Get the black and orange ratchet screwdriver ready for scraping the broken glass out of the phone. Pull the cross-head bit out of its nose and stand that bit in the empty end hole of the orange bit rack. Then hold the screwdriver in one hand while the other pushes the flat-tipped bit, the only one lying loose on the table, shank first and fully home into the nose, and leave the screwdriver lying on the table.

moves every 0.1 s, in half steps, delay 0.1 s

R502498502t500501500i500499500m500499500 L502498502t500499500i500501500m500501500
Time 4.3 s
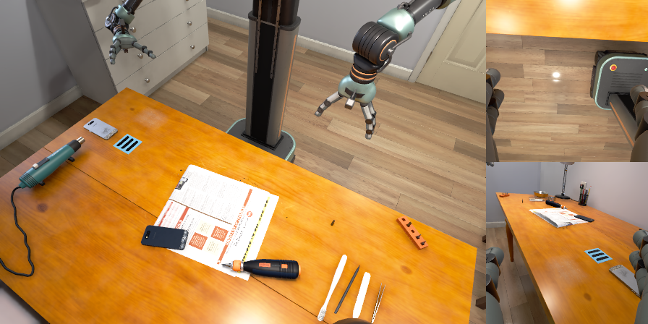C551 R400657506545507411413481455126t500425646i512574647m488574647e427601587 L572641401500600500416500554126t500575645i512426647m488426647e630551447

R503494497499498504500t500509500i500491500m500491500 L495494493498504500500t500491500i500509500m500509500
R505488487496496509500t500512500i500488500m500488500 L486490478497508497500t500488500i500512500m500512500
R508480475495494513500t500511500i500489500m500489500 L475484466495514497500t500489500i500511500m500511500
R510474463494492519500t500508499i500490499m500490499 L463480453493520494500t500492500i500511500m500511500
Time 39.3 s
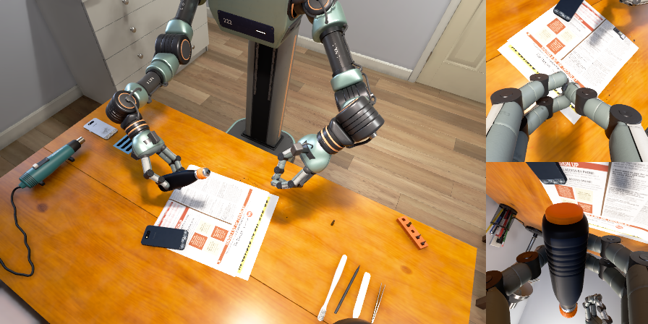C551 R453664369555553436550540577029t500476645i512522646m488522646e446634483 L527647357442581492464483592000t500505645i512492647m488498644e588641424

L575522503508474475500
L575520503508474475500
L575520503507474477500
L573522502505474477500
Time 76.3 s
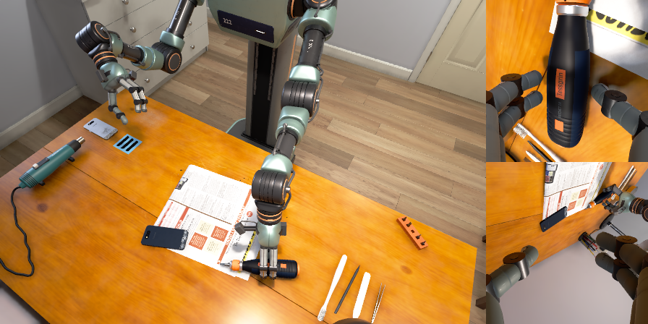C551 R423643413544558432577436496059t500462645i512537647m488537647e431657506 L518690320503590457511542590050t500534645i512467646m488467646e543635420

L501474515t500507500
L500454520t500508500i500492500m500492500
L499436524t500513500i500486500m500486500
L500420529t500514500i500486500m500486500
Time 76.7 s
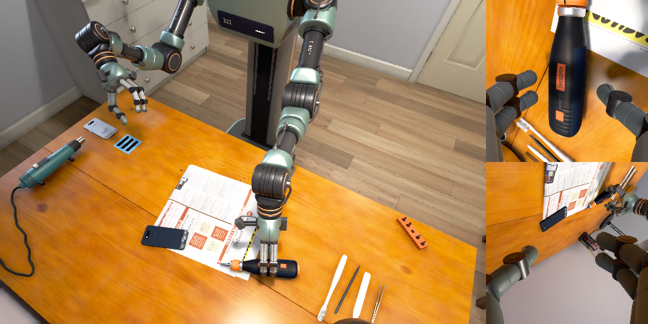C551 R423643412544558432577436496059t500462645i512537647m488537647e431657506 L517684323503590457511542590065t500542645i512460647m488460646e545640422

L500412527
R500498502 L499412524t500505500
L500422520
L500436516
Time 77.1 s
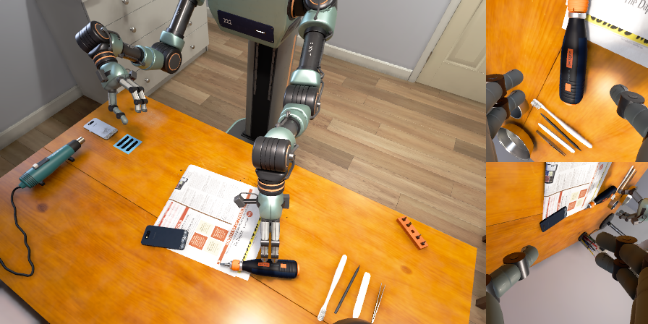C551 R423643412544558432577436496059t500462645i512537647m488537647e431657506 L517666328503590457511542590089t500554645i512448647m488448646e545640422

L499456512
L500472508
hold
hold
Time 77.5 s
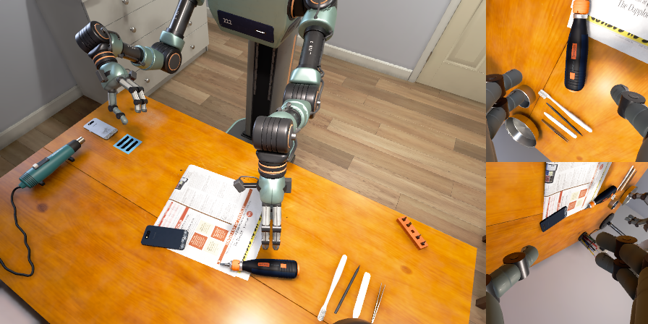C551 R423643412544558432577436496059t500462645i512537647m488537647e431657506 L517657330503590457511542590089t500554645i512448646m488448646e545638421

hold
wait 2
L500500502
hold
hold
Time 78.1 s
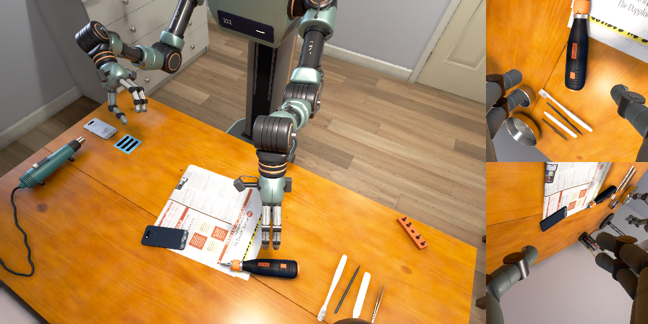C551 R423643412544558432577436496059t500462645i512537647m488537647e431657506 L517658330503590457511542590089t500554645i512448646m488448646e545638421

hold
hold
hold
hold
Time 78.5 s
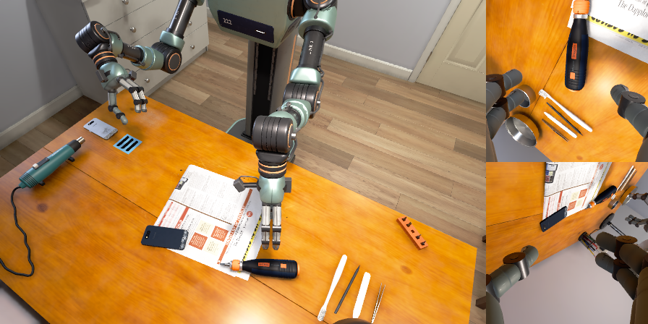C551 R423643412544558432577436496059t500462645i512537647m488537647e431657506 L517658330503590457511542590089t500554645i512448646m488448646e545638421

hold
hold
hold
hold
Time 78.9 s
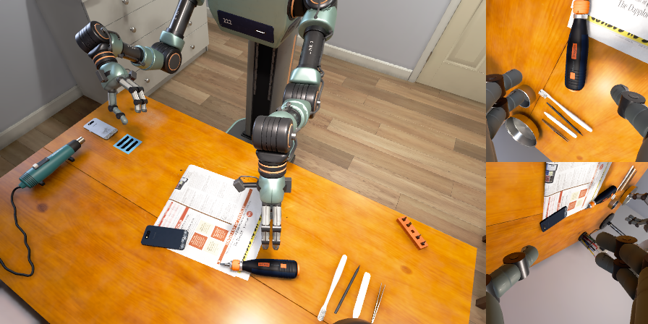C551 R423643412544558432577436496059t500462645i512537647m488537647e431657506 L517658330503590457511542590089t500554645i512448646m488448646e545638421

done
